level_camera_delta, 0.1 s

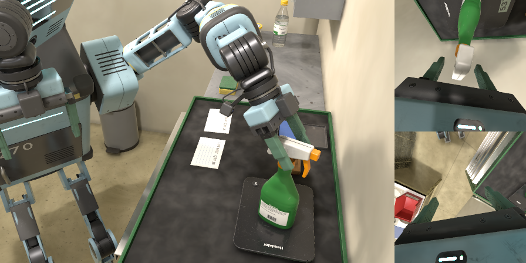R -280 403 513, 0 100 0, 85 0 53, 110. L 187 452 534, 50 79 -37, 59 1 81, 72. Camera 671, 0 60 80, 100 0 0

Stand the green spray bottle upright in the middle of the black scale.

R500500500 L488482509500500500506
